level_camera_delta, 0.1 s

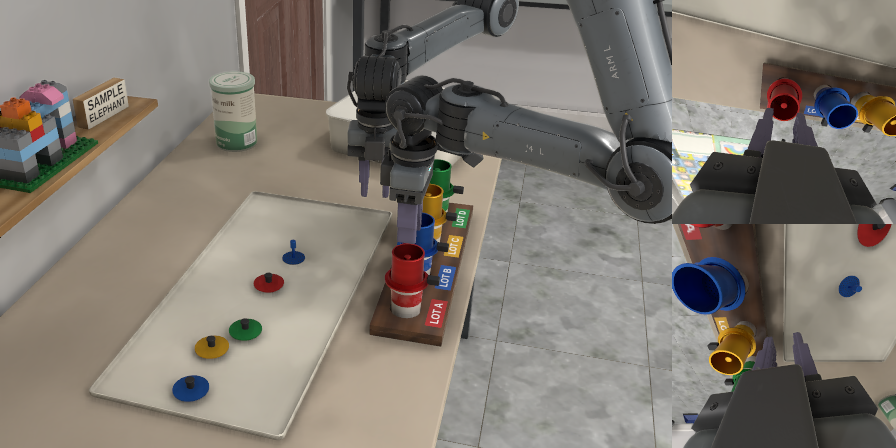R 66 685 1242, 0 100 0, -99 0 11, 27. L 111 651 1049, 0 100 0, 27 0 96, 31. Base. Camera 830, 0 52 85, 100 1 0

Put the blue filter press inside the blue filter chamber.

R456517496500506500500 L500500500 B500500500
